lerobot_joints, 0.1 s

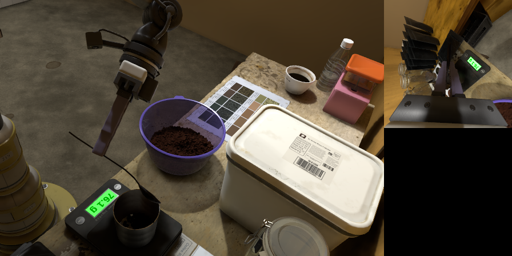R joints -17 37 21 74 -54 69 20, 529 -26 177, 14 -75 -64, -41 55 -73, 7. Camera 792 -254 558, -32 65 -68, 82 55 14
{"j1.pos": -17.2, "j2.pos": 37.0, "j3.pos": 20.9, "j4.pos": 73.7, "j5.pos": -54.5, "j6.pos": 69.1, "j7.pos": 19.8, "grip.pos": 8}

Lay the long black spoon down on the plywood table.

{"j1.pos": -15.9, "j2.pos": 35.8, "j3.pos": 20.5, "j4.pos": 73.5, "j5.pos": -48.6, "j6.pos": 64.2, "j7.pos": 20.0, "grip.pos": 0}
